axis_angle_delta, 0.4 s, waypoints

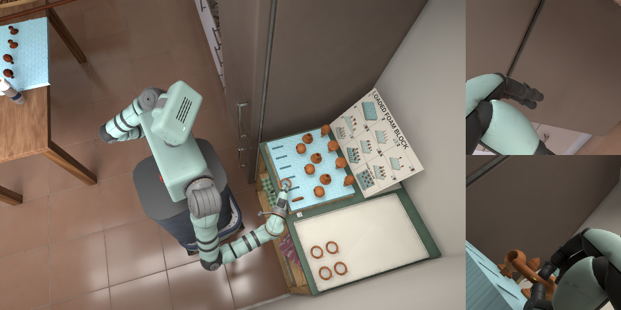R 388 -250 913, 62 54 -57, 43 37 82, 0, tips 14 28 90, 16 46 91, 6 37 56. L 82 384 692, 17 29 -94, -98 8 -16, 81, tips 13 10 103, 18 -89 104, 3 -90 105. Base. Camera 24 -556 2216, 15 39 -91, 90 -43 -3

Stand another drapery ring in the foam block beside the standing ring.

right position: 1.0 -0.5 2.7; rotation: -0.51 0.74 0.43 22.3; gripper: 0.0; thumb: 0.0 0.3 -0.2; index: 0.0 -0.3 -0.1; middle: 0.0 0.0 0.1
left position: 0.0 -0.1 0.0; rotation: 0.67 0.74 0.01 0.1
base: 0.0 0.0 0.0
